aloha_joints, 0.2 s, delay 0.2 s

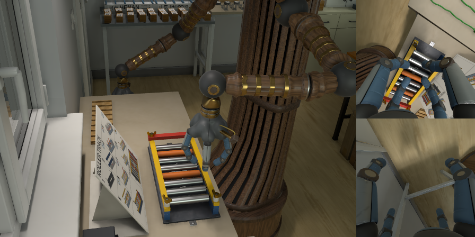R joints 101 46 -112 77 47 -66 -96, 417 -620 559, 0 0 -100, 0 100 0, 195, tips 0 -110 179, 109 0 179, 0 109 179, -109 0 179. L joints 72 79 -93 105 79 -90 -95, 627 453 978, 0 -1 -100, 62 79 0, 51, tips 0 35 179, 35 0 178, 0 -35 178, -36 0 178. Torso joints 382. Base. Camera 1288 1249 1753, -48 -71 -51, -84 55 3
[1.257, 1.375, -1.625, 1.827, 1.371, -1.564, -1.661, 0.26, 0.000, 0.035, 0.179, 0.035, 0.000, 0.178, 0.000, -0.035, 0.178, -0.036, 0.000, 0.178, 1.770, 0.806, -1.950, 1.348, 0.828, -1.144, -1.670, 1.00, 0.000, -0.110, 0.179, 0.109, 0.000, 0.179, 0.000, 0.109, 0.179, -0.109, 0.000, 0.179, 0.382, 0.000, 0.000, 0.000]

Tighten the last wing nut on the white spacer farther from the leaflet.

done
